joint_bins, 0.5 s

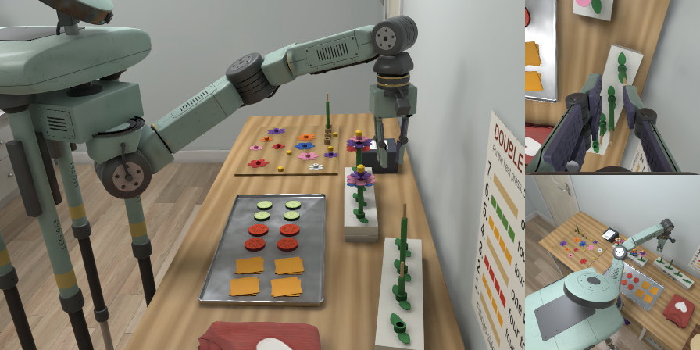R joints -56 116 85 62 69 106 48, 780 216 1056, 0 0 -100, 86 51 0, 23. Torso joints 615. Base. Camera 1070 -800 1479, -47 79 -40, 87 48 -7

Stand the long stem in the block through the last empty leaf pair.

128 128 128 128 128 128 128 49 128 115 189 183
